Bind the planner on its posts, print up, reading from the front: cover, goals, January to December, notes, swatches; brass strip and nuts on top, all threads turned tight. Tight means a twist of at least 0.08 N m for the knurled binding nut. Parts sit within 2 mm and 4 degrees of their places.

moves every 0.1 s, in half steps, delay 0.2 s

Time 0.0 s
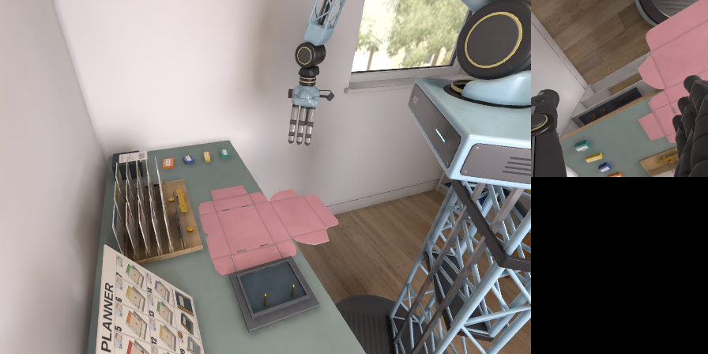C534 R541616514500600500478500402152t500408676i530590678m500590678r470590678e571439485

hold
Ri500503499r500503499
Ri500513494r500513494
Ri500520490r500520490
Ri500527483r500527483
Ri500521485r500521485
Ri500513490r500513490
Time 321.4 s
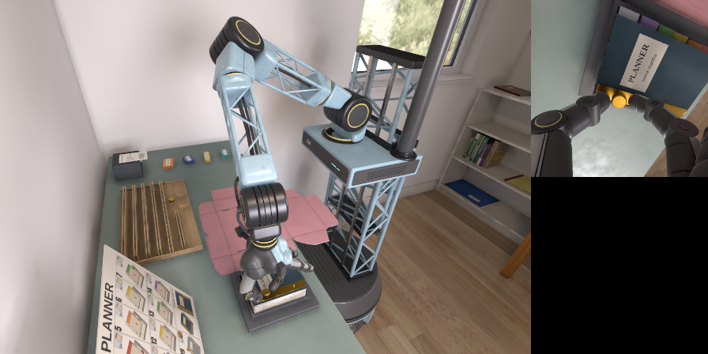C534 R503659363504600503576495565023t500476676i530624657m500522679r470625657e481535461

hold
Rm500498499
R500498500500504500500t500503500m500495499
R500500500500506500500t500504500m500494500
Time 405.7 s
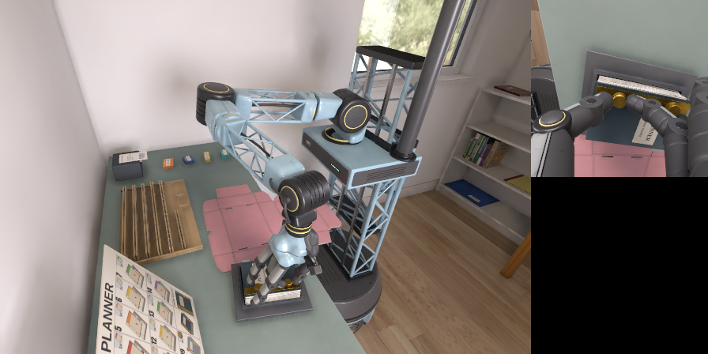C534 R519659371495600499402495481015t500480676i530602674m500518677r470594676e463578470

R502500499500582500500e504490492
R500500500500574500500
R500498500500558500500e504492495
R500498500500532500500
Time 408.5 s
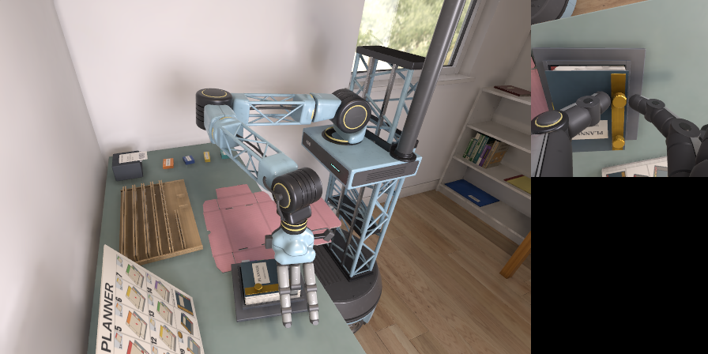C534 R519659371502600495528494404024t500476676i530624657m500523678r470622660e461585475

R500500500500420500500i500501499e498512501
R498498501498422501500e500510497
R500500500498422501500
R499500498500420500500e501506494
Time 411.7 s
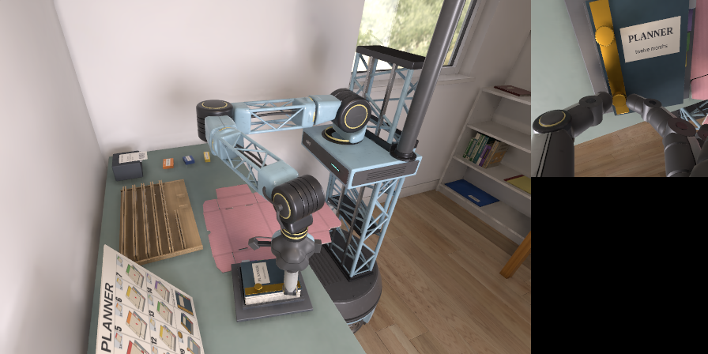C534 R519659371501600505514495599016t500479676i530623658m500518678r470620661e463591469

R500498500502584499500t500510497i500492506m500488496r500492506e497500507
R501498502502582499500i500492506r500493505e497498510
R501500502500582500500i500492505e497494510
R501500502500582500500i500492505m500487495r500499501e497500510
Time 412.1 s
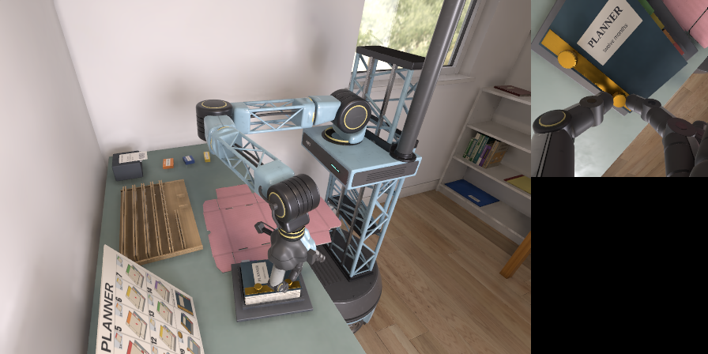C534 R519659371504600503575495565015t500480676i530612667m500518678r470609669e462591471

R500498503502582499500i500492505
R500500503502582499500i500492505e497494512
R501498502502580499500i500493504e499498506
R501498502502580499500e497496510
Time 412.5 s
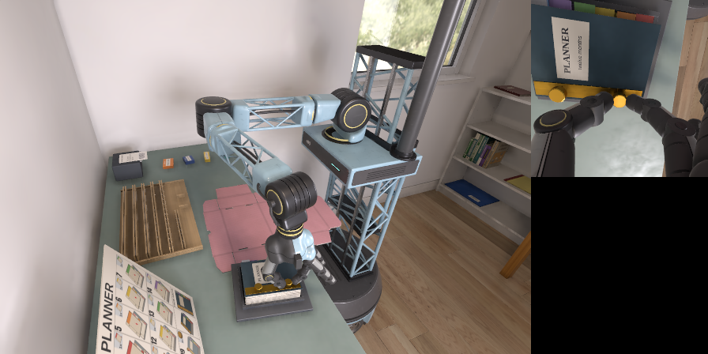C534 R519659371505600501598494517014t500480676i530604672m500518678r470608671e461590473

R501500502500582500500e499490506
R501498502500582500500e499492506
R500500500502580499500
R500500500502578499500e500490503
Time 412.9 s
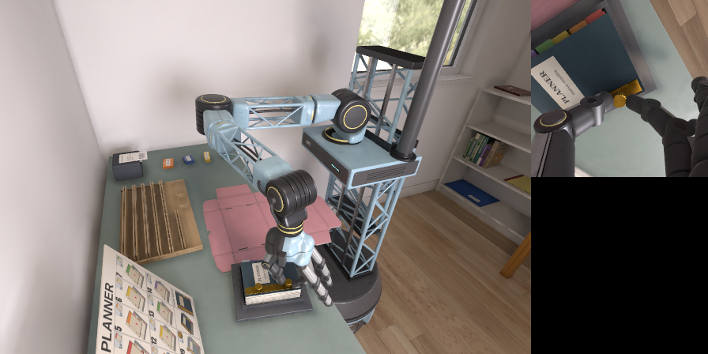C534 R519659371505600497591495458014t500480676i530598675m500518678r470608670e461589474

R503498500500578500500e500494503
R503500500500578500500
R501500502500578500500e502490499
R500498500502578499500
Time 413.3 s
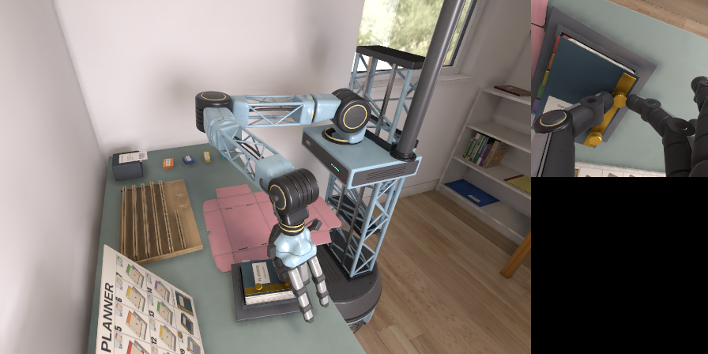C534 R519659371503600495552495415014t500480676i530598675m500518678r470608670e461587475

R500500500500578497500e502490499
R502500499500580500500e500496497
R502498499500580500500
R502500499500578500500e504486492
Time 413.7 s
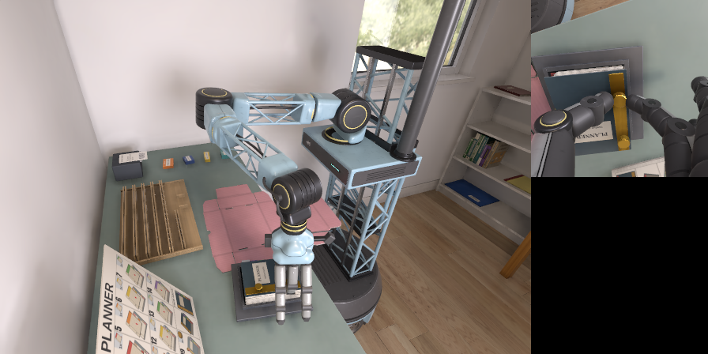C534 R519659371500600495496495400014t500480676i530598675m500518678r470608670e461584475

R502500499500578500500e504490492
R502500499500580500500e505492489
R502500499502580499500e505490489
R500500500502580499500e505490489
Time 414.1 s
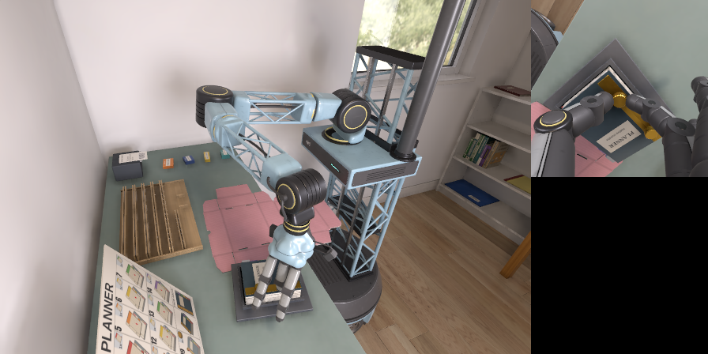C534 R519659371497600495441495420014t500480676i530598675m500518678r470608670e462581473

R500500500500582500500e505494489
R500500500500582500500
R500500500502582499500e506488488
R499500498502582499500e506490488
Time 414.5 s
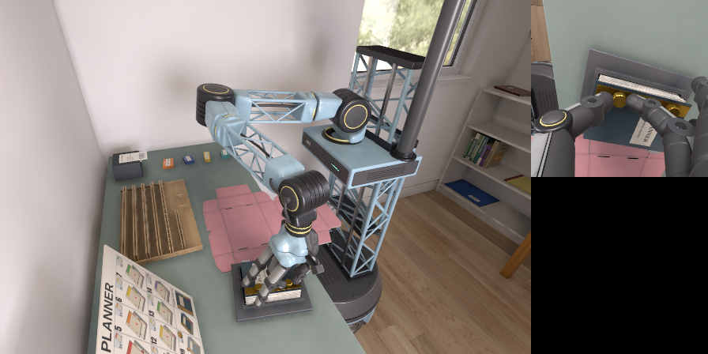C534 R519659371495600498405495468014t500480676i530598675m500518678r470608670e463580471

R499500498501584502500e505494489
R500498500501580502500
R500500500500572500500e504494492
R500500500500556500500
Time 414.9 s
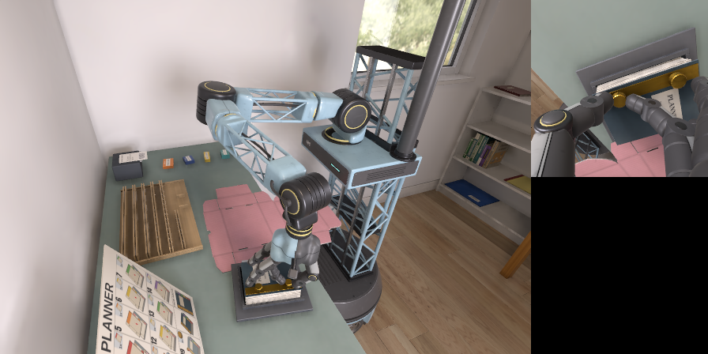C534 R519659371495600501404495529014t500480676i530598675m500518678r470608670e464577469

R500500500500530500500
hold
hold
R500498500500494500500t500508497i500499500m500489496
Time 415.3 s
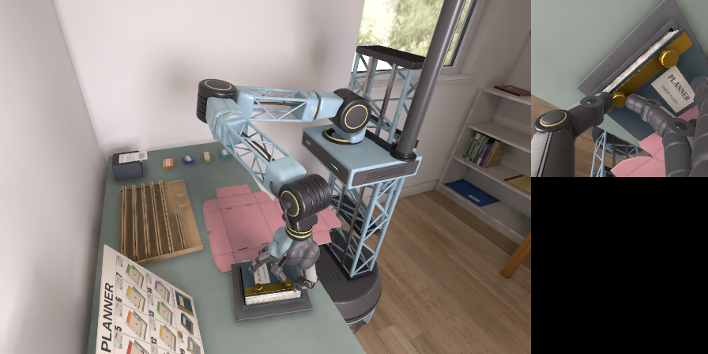C534 R519659371496600503419495559014t500480676i530598675m500518678r470608670e464575468

R500498500500490500500t500503499m500495499
R498500501500478500500t500499500i500501500m500501500e498510501
R498500501500462500500i500501500
R500500500499442498500e498508504
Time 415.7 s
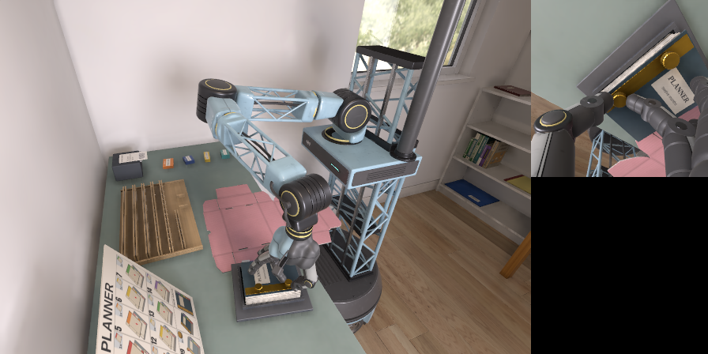C534 R519659371496600503416495554016t500480676i530597675m500519678r470608670e464575468

R500500500499426498500t500499500m500501500e496508508
R500500503500418500500t500498500m500502500e494514509
R500500503498418501500t500497500m500503500
R501500502498418501500t500497499m500502499e494512512
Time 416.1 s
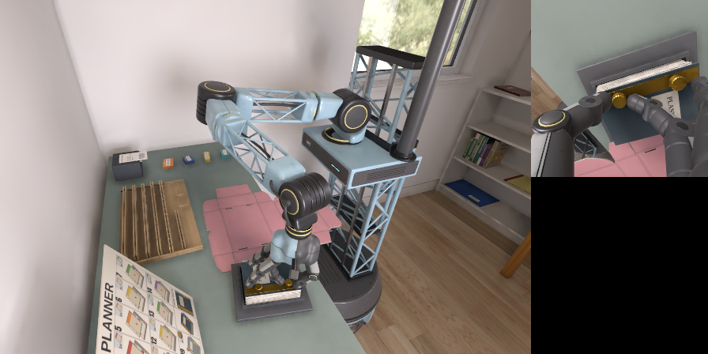C534 R519659371495600500401495511019t500478676i530598675m500520678r470608670e464577469

R501500502500418500500i500509495m500501500r500505496
R500500500500418500500t500499500i500515491r500509494e494512512
R500498500498420501500i500519487r500510493
R498500501497422500500i500516488r500511491e495516511
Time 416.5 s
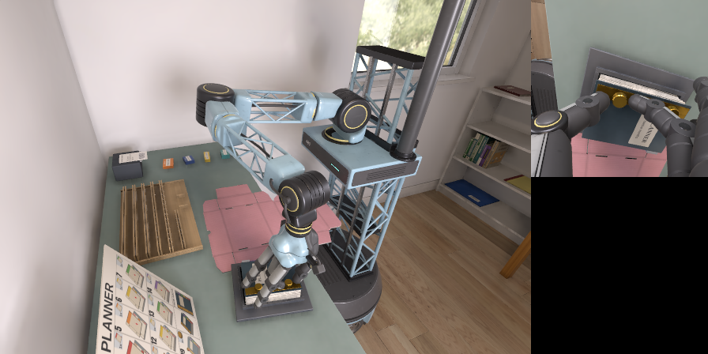C534 R519659371496600498413495452024t500475676i530603673m500522678r470610669e463579471

R498500501500420500500t500501500i500511491r500508493
R498500501500420500500i500507494r500505496e496516508
R500498500500420500500r500505496
R500500500499422498500r500504496e496516508
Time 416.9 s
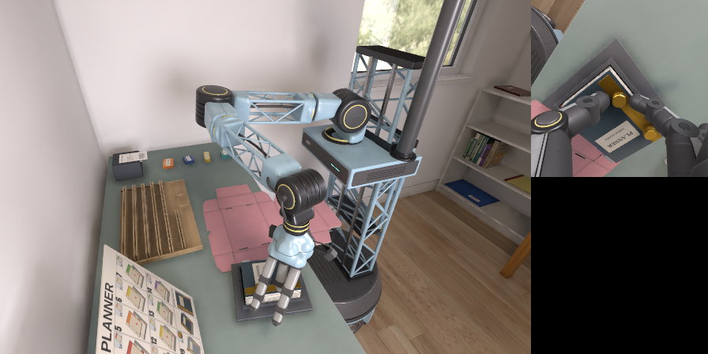C534 R519659371498600495455495411024t500475676i530622659m500523678r470620661e462581473

R500500500498422501500i500501499e498514504
R500500500498420501500r500503497
R500500500500420500500e498510504
R498498501500420500500e498516501
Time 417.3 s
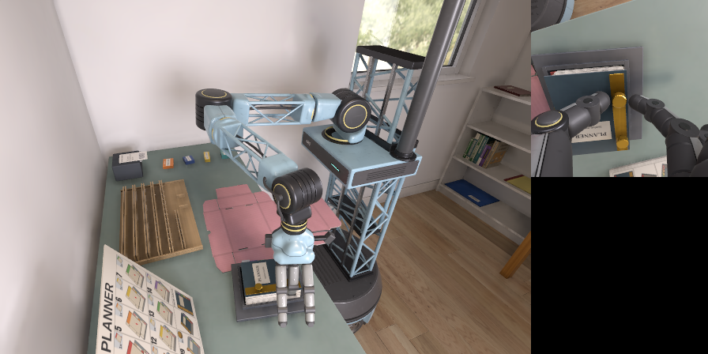C534 R519659371501600495513494401024t500475676i530624657m500523678r470621660e461584475

R498500501500422500500
R500500500500422500500e498510501
R500500500498420501500
R499500498498420501500e501512494
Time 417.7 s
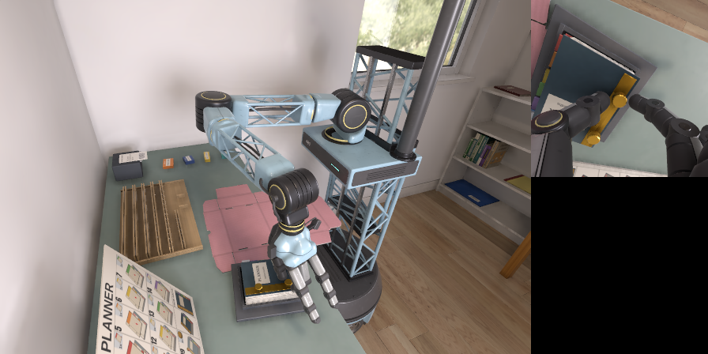C534 R519659371504600496572495430024t500475676i530624657m500523678r470622659e461587475

R500498500500420500500
R500502500500420500500e501514492
R500502500500422500500
R502500499498422501500e503508490
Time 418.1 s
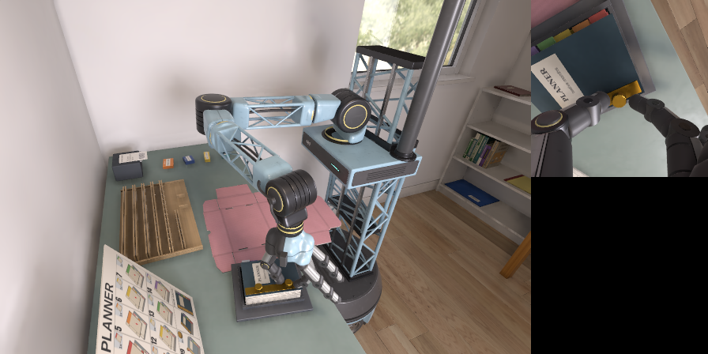C534 R519659371505600499598495484024t500475676i530624657m500523678r470622659e461589474

R502498499498420501500e503506490
R500500500500418500500e503506490
R499498498500418500500e503502490
R500500500498418501500e503504490
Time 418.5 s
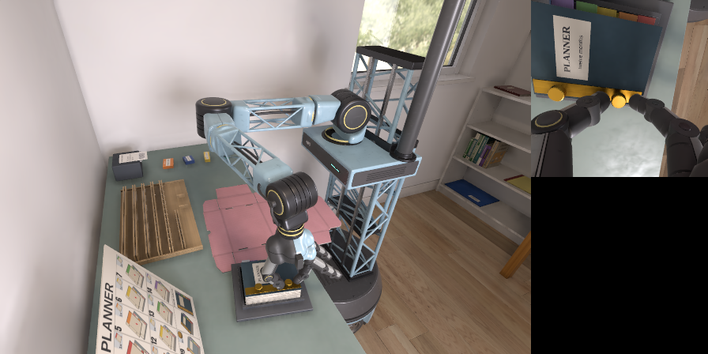C534 R519659371505600502594495535024t500475676i530624657m500523678r470622659e461590472

R500500500498418501500e503502490
R500500500500418500500e503502490
R502502499500418500500e503504490
R502500499498416501500e503504490
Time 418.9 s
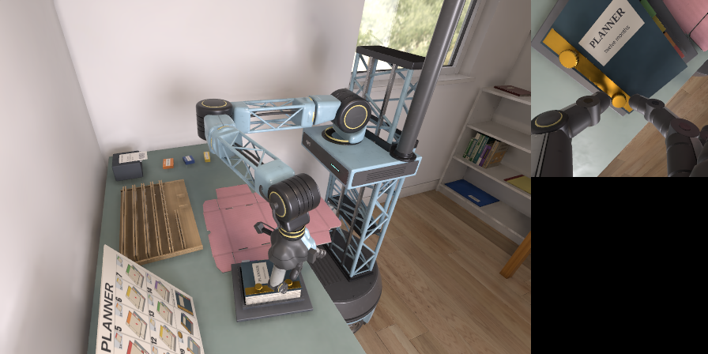C534 R519659371503600504549495587024t500475676i530624657m500523678r470622659e462591470

R501498502498416501500
R501500502498422501500e502500496
R500500500500432500500
R500498500500458500500
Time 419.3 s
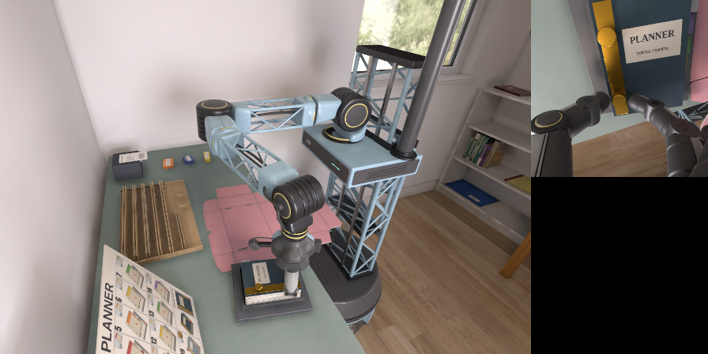C534 R519659371500600505497495600024t500475676i530624657m500523678r470622659e463591469

R500496500500484500500
hold
hold
R500500500500504500500t500502500m500499500r500502498
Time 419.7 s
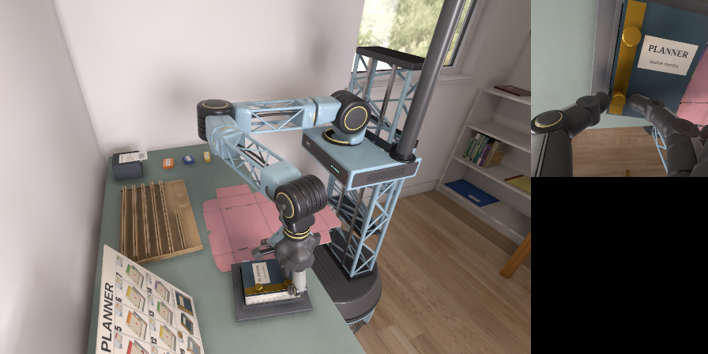C534 R519659371499600505471495596024t500475676i530624657m500523678r470622659e463591468

R500500500500506500500t500505500m500495500
R500500500500508500500t500505500m500495500
R500500500500514500500t500505500m500495500r500503497
R500500500500528500500t500502499m500497499e500502500
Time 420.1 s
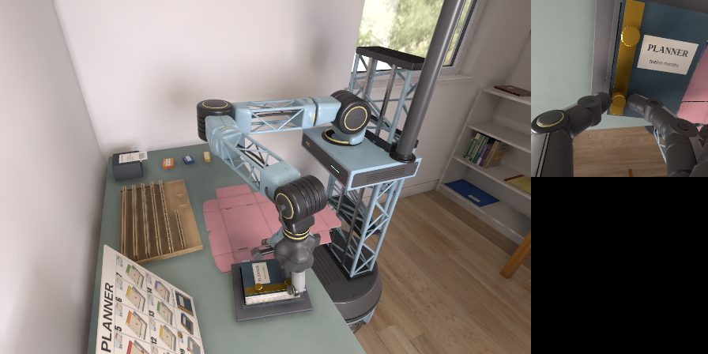C534 R519659371499600505474495596019t500478676i530624657m500520678r470621660e463591468

R498500501500544500500t500505498i500497503m500493497r500501499
R498500501500564500500t500508497i500493506m500488495r500497502e497500507
R500498500500578500500t500509497i500493506m500487495r500494505e497500507
R500500500502584499500i500492506m500487495r500493505e497500507
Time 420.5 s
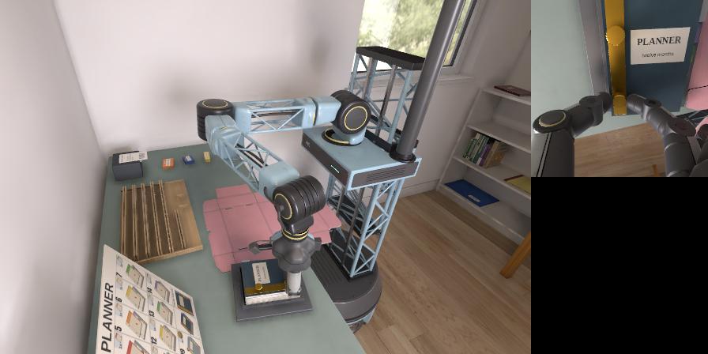C534 R519659371500600505499495600016t500479676i530623658m500518678r470620661e463590468

R500498500502584499500t500509497i500492506r500495503e497498507
R500498500502584499500i500492506r500496503
R501500502500584500500i500492505r500493504e497496510
R500498503501582502500i500492505
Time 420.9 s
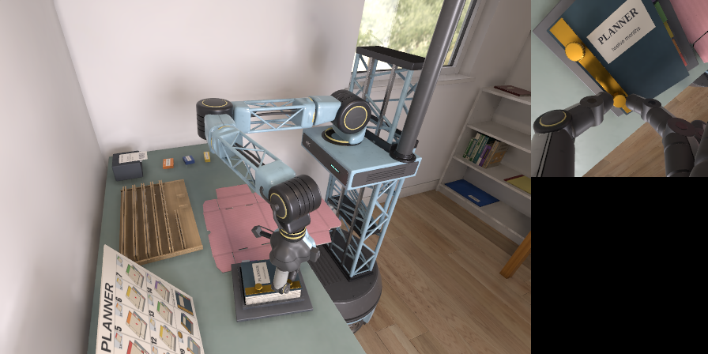C534 R519659370504600504558495582015t500480676i530613666m500518678r470610668e462590470

R498498501502582499500i500492505r500496502e497496512
R500498500502582499500i500492505r500495503e497500510
R500498503502582499500i500493503r500494503
R501498502500580500500e497488512
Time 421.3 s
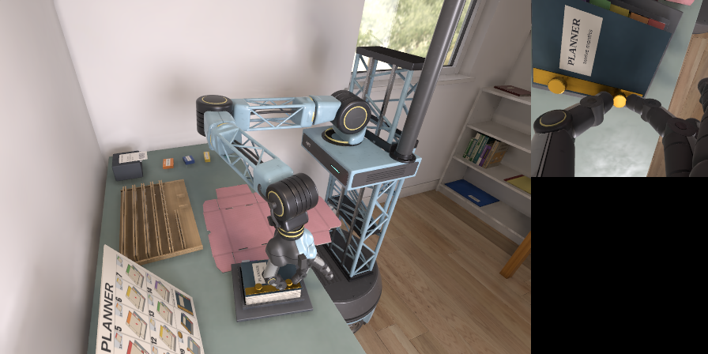C534 R519659371505600501597494525015t500480676i530602673m500518678r470604672e462589472

R501498502500580500500
R500498500502580499500i500497501r500497501e499492506
R500498500502578499500
R501498502500578500500r500497501e499492506
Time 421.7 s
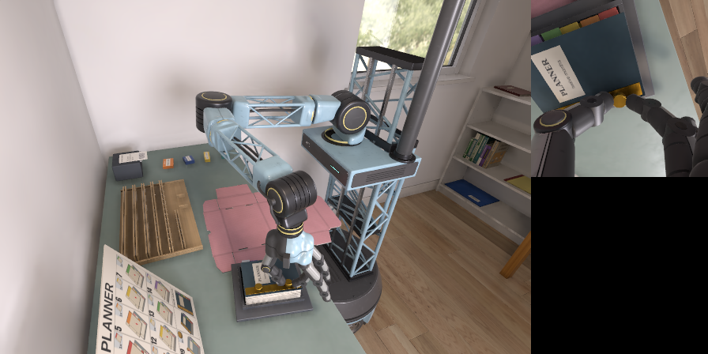C534 R519659371505600498594495466015t500480676i530597675m500518678r470597675e461586474

R501498502500578500500
R500500500500580500500e499488506
R503498500500580500500e500492503
R503498500502578499500
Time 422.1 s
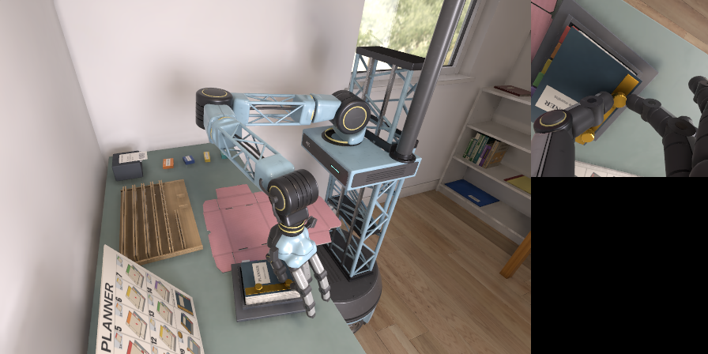C534 R519659371503600496559495420015t500480676i530595676m500518678r470595676e461583475

R500498500500578497500e503486498
R500498500500578500500
R500498500500578500500e504488495
R502498499500580500500
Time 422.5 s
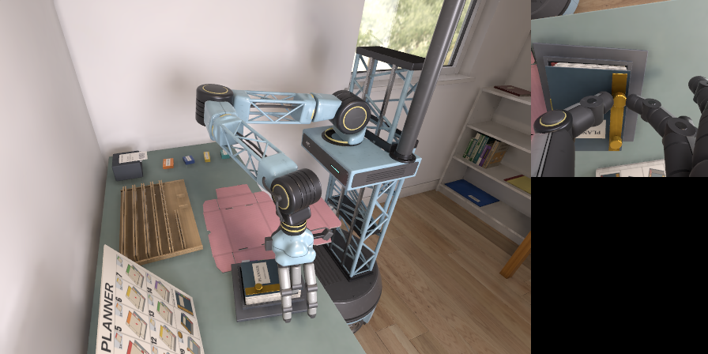C534 R519659371501600495512495401015t500480676i530595676m500518678r470595676e461581475

R502500499500580500500e502488496
R502498499500578500500
R502500499502578499500e504486492
R500498500500580500500e504490492
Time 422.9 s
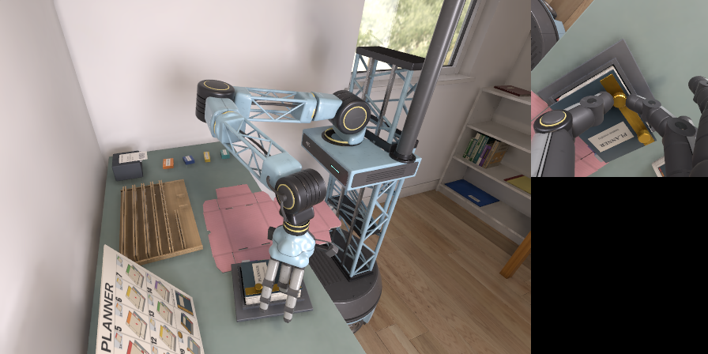C534 R519659371498600495454495411015t500480676i530595676m500518678r470595676e462577474

R500500500500582500500
R502500499500582500500e506484491
R502498499502582499500e506488488
R500498500502582499500e508488487
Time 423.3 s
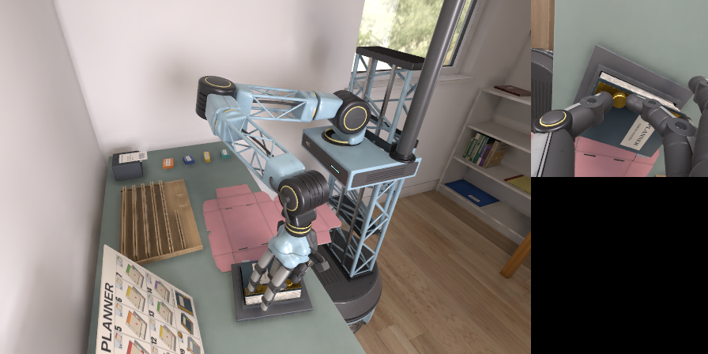C534 R519659371496600497412495453015t500480676i530595676m500518678r470595676e464574472

R500500500500582500500e507486490
R500500500500584500500e507486490
R500498500502582499500e507484490
R499498498502574499500e506490491
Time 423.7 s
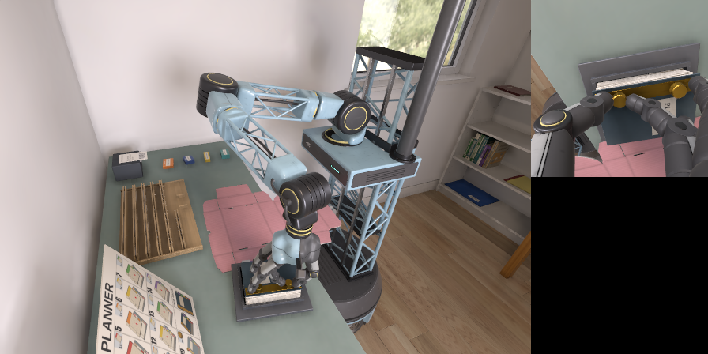C534 R519659371495600501402495520015t500480676i530595676m500518678r470595676e465571469

R500498500500558500500
R500500500500532500500
hold
hold
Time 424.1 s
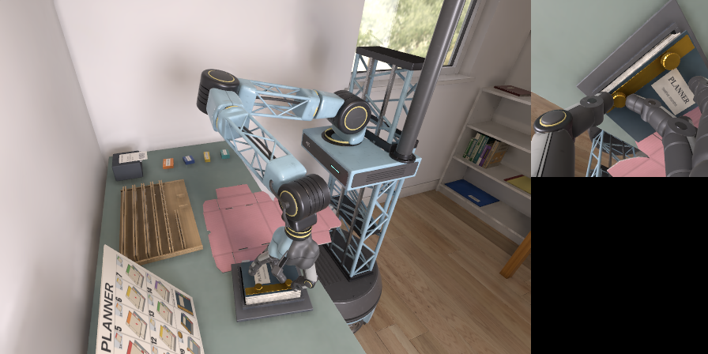C534 R519659371496600503419495558015t500480676i530595676m500518678r470595676e466569468

R500498500500496500500t500508497m500488496
R500498500500490500500t500504499m500495499e498506501
R500500500500476500500t500499500m500501500e497508502
R500500500498462501500
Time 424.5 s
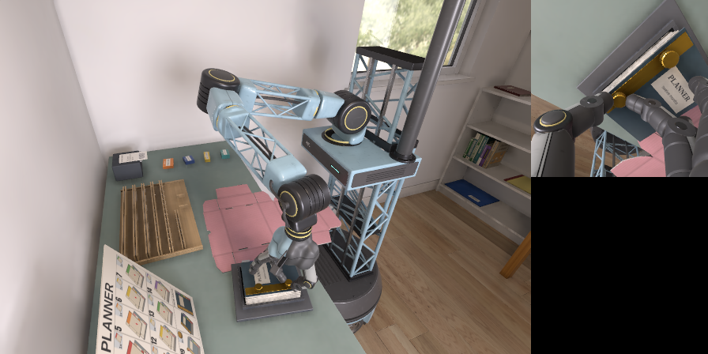C534 R519659371496600503418495556015t500480676i530595676m500518678r470595676e466569468

R500500500498442501500t500499500e495512506
R501500502500424500500t500499500m500500499
R500500503500416500500t500498500m500501500e493516510
R501498502498416501500t500496500m500503500e493516510
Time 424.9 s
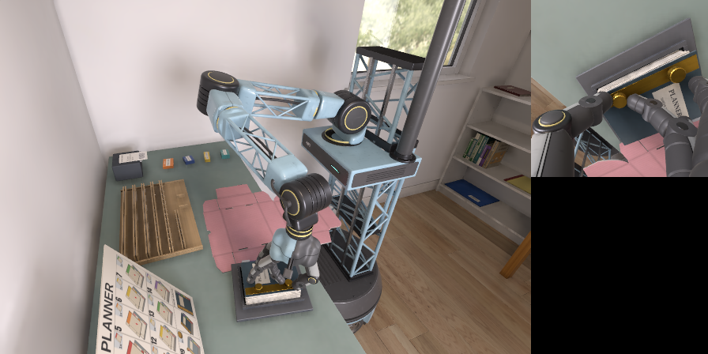C534 R519659370495600501402495519018t500478676i530595676m500520678r470595676e465571469

R500500503498418501500e493518510
R500500500500418500500i500508496m500501500r500509496
R500500500500418500500t500500499i500519490r500517491e492516513
R498500501500418500500i500519489r500517490
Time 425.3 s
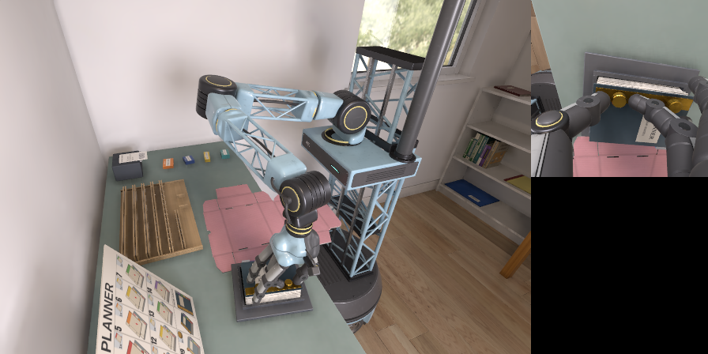C534 R519659371495600498410495458024t500475676i530596675m500522678r470597675e464573471

R498500501499418498500i500516489r500516489e494516512
R500498500499420498500i500511492r500513490e492518513
R500500500498420501500i500508493r500510492e493522510
R498500501498420501500i500505496r500506495
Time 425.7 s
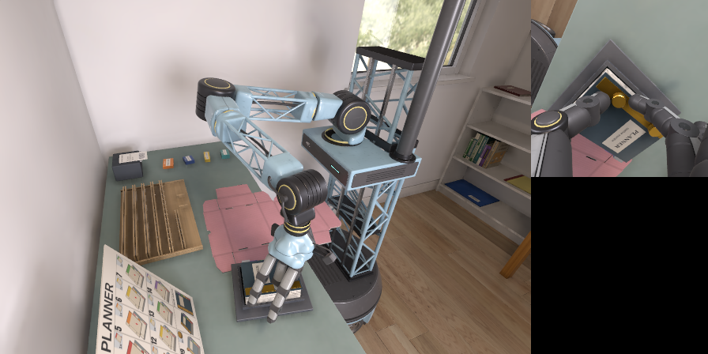C534 R519659371498600495450495413024t500475675i530619662m500522678r470618663e462577473

R500500500500422500500i500502498r500504497e494516509
R500500500500422500500i500505496
R500500500498420501500i500503497e496516505
R500498500498420501500
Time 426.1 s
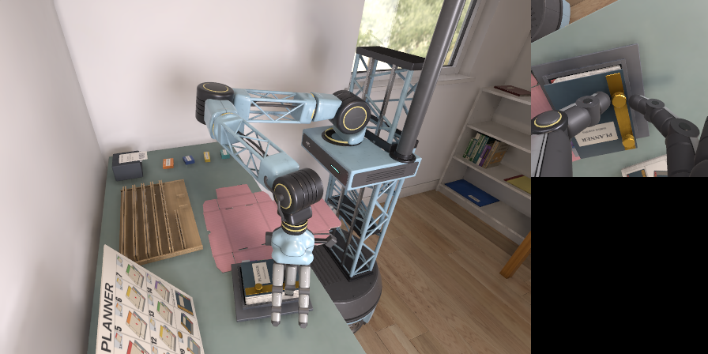C534 R519659371501600495507495400023t500475675i530623659m500522678r470625657e462580475

R498500501500422500500e497518502
R497500500500422500500
R500502500500420500500e499516498
R500500500498420501500e499520496
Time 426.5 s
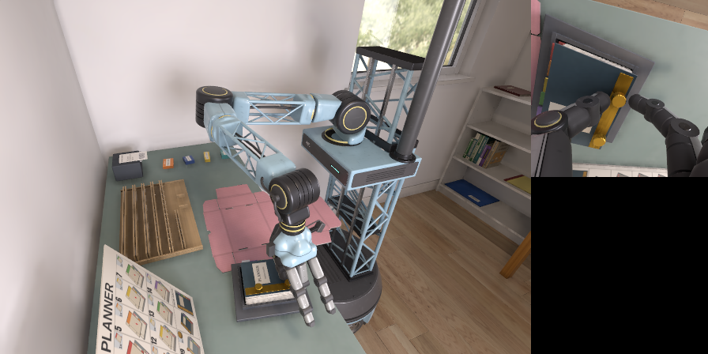C534 R519659371503600495556494417023t500475675i530625657m500522678r470625657e461583475

R500500500498422501500
R500498500500422500500e501506494
R500500500500420500500e501516492
R499500498500420500500
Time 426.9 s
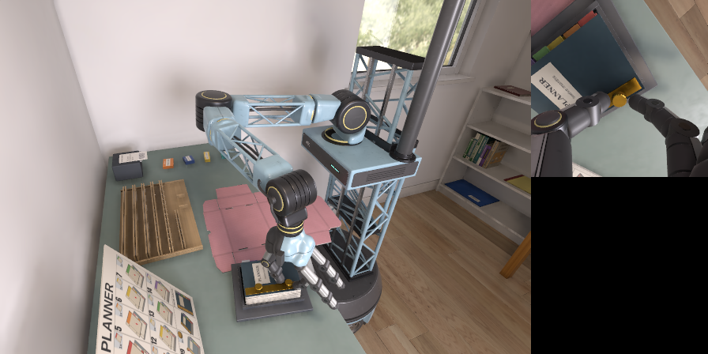C534 R519659371505600498593494463023t500475675i530625657m500522678r470625657e461586475

R500500500498418501500e503506490
R503500500498418501500e503512488
R502500499500418500500
R499500498498418501500e503504490
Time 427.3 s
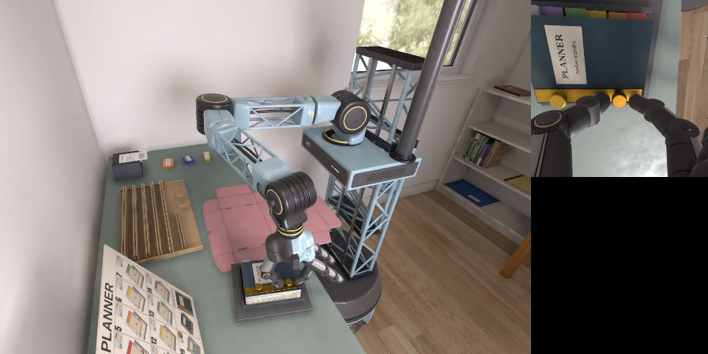C534 R519659371506600501595494530023t500475675i530625657m500522678r470625657e461589472

R500502500498418501500e503510490
R500500500500418500500e503506490
R502498499500418500500e503506488
R502500499498418501500
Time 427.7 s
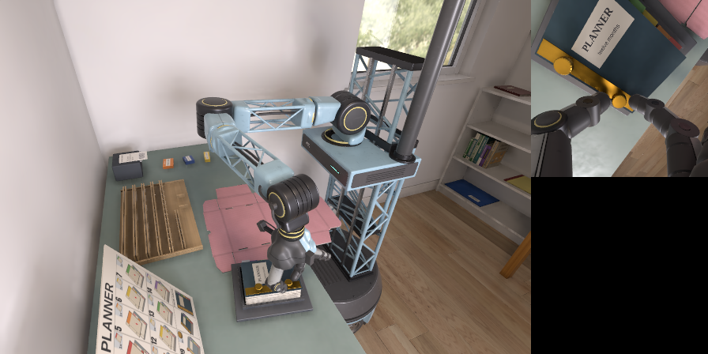C534 R519659371504600504566495575023t500476675i530625657m500522678r470625657e462590471

R500500500498416501500e503500493
R501500502498418501500e503506493
R501498502500426500500
R500498500500438500500e500500497
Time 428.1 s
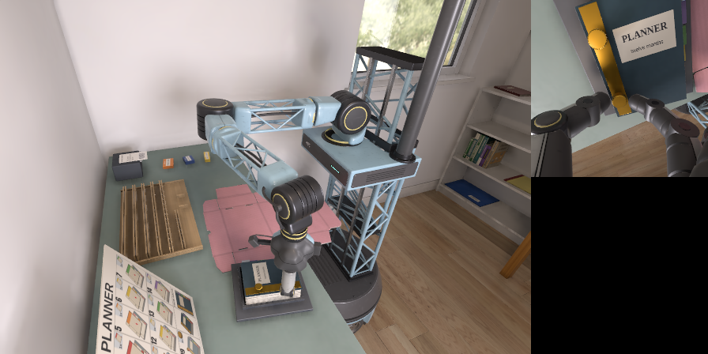C534 R519660371501600505510495599023t500476675i530625657m500522678r470625657e463590469

R500502500500464500500
hold
hold
hold
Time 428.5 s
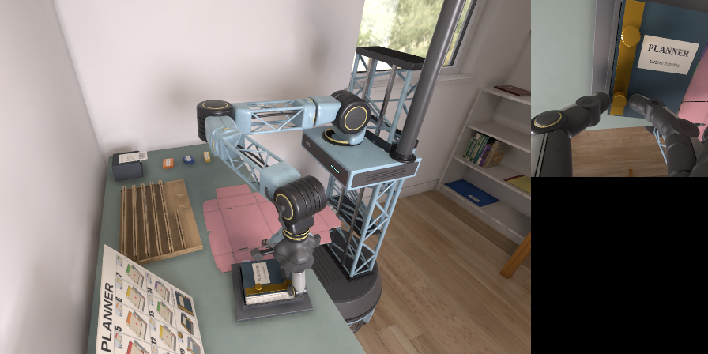C534 R519659371499600505473495596023t500476675i530625657m500522678r470625657e463591468

R500500500500504500500t500501501m500498500
R500500500500506500500t500504501m500495500
R500498500500508500500m500495500
R500498500500514500500t500505500m500495500
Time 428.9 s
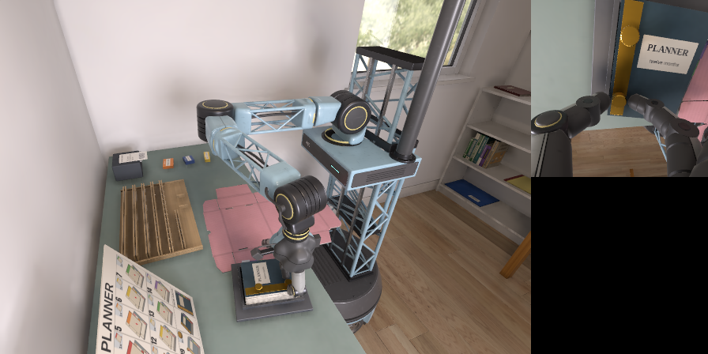C534 R519659371499600505475495597022t500476676i530625657m500521678r470625657e463591468

R500500500500528500500t500502499m500497499e500502500
R500500500500544500500t500504498i500497503m500493497r500498501
R500500500500564500500t500507497i500493506m500488495r500494505e497500507
R498500501500576500500t500508497i500493506m500486495r500493506e497504507
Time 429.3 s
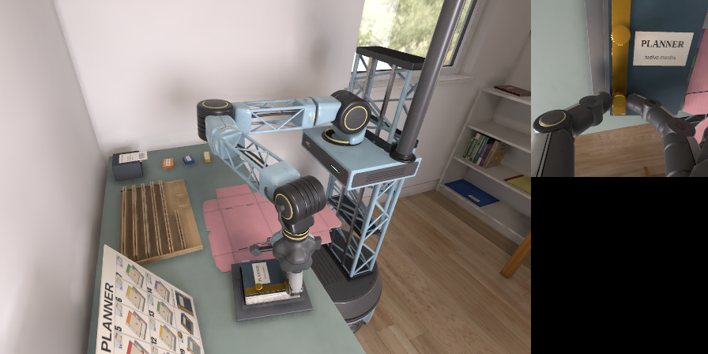C534 R519659370500600505495495600016t500479676i530624657m500519678r470624658e463590468

R498498501500582500500t500509497i500492506m500486495r500492506
R500498500502582499500i500492506r500492506e497494510
R501498502502582499500i500492506r500492506e497500510
R500498500502582499500i500492505r500492505e497496510
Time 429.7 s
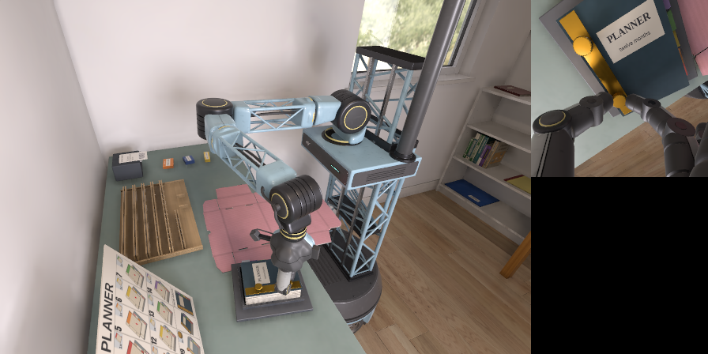C534 R519659371502600504545495589015t500480676i530616664m500518678r470616664e462590469

R501498502500582500500i500492505r500492505e497494510
R501498502500584500500i500492505r500492505e497496510
R500498500502584499500i500492505r500492505
R500498500502582499500e499490506
